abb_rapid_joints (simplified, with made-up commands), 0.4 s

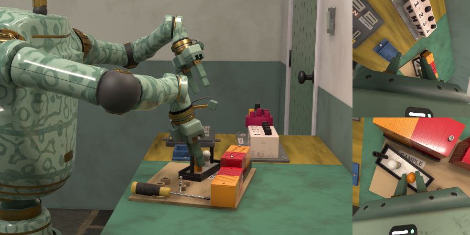R joints 88 14 -93 96 87 -87 -100, 511 28 51, 29 18 -94, 51 -86 -1, 22. L joints 67 73 -40 126 112 -101 -56, 478 307 218, 45 -20 -87, 60 -65 46, 50. Torso joints 280. Base. Camera 691 -1355 414, -17 97 -17, 99 17 0
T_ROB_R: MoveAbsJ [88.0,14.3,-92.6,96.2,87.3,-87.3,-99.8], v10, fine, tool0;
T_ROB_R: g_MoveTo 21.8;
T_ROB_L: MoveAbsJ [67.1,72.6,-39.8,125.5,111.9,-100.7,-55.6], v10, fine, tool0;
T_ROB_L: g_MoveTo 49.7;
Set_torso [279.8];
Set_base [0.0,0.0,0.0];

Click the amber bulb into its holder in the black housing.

T_ROB_R: MoveAbsJ [88.9,14.2,-92.3,96.2,89.0,-88.3,-99.6], v20, fine, tool0;
T_ROB_R: g_MoveTo 11.9;
Set_base [0.0,-0.1,0.0];
